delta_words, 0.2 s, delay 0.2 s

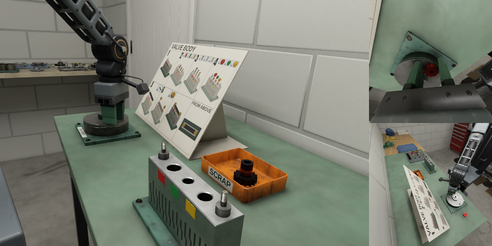R -191 232 698, 0 100 -1, -25 -1 -97, 34. Camera 297, 1 33 95, 100 -4 0

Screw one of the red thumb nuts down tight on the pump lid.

R left 1 away 6 ccw 51
